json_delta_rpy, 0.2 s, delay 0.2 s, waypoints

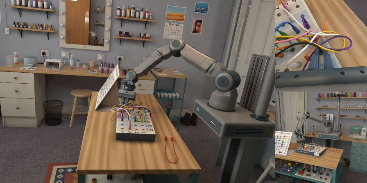R 611 -169 881, 27 52 -81, 89 -46 0, 11. Base. Camera 774 1093 1393, -18 -94 -29, -98 16 9

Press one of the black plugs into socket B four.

{"arm": {"position": {"x": 0.0, "y": 0.0, "z": -18.0}, "rotation": {"roll": -0.1, "pitch": 0.2, "yaw": 0.1}, "grip": 0.00}}
